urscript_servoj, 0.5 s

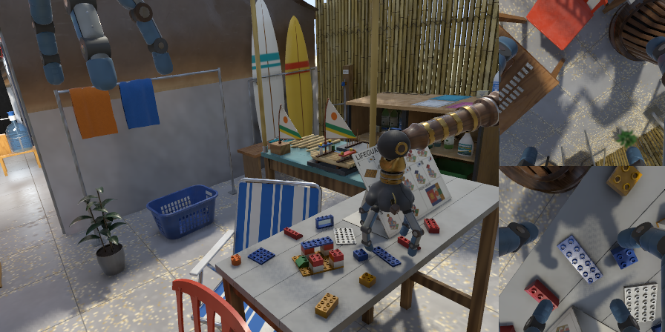R joints 81 57 -134 122 40 -76 69, 391 -250 73, 0 5 -100, 99 -16 -1, 133, tips 0 -82 179, 71 0 179, 0 71 178, -73 0 179. L joints -27 107 70 135 -116 -92 -21, 368 478 634, 0 0 -100, 0 -100 0, 195, tips 0 110 179, 110 0 179, 0 -110 179, -110 0 179. Torso joints 585. Base. Camera -65 572 642, 75 -57 -33, -63 -77 -10
servoj([1.4204, 0.9947, -2.3332, 2.1222, 0.6895, -1.3200, 1.2000]) # right
rq_move(81) # right
set_thumb([0.000, -0.082, 0.179]) # right
set_index([0.071, 0.000, 0.179]) # right
set_middle([0.000, 0.071, 0.178]) # right
set_ring([-0.073, 0.000, 0.179]) # right
servoj([-0.4725, 1.8604, 1.2145, 2.3513, -2.0205, -1.6111, -0.3699]) # left
rq_move(0) # left
set_thumb([0.000, 0.110, 0.179]) # left
set_index([0.110, 0.000, 0.179]) # left
set_middle([0.000, -0.110, 0.179]) # left
set_ring([-0.110, 0.000, 0.179]) # left
set_torso([0.585])
set_base([0.000, 0.000, 0.0000])

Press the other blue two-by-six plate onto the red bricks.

servoj([1.4380, 0.9265, -2.3335, 2.0523, 0.6305, -1.3547, 1.3210]) # right
rq_move(120) # right
set_thumb([0.000, -0.061, 0.179]) # right
set_index([0.060, 0.000, 0.179]) # right
set_middle([0.000, 0.060, 0.178]) # right
set_ring([-0.061, 0.000, 0.179]) # right
servoj([-0.4731, 1.8604, 1.2139, 2.3521, -2.0208, -1.6110, -0.3704]) # left
set_base([0.000, 0.000, 0.0001])
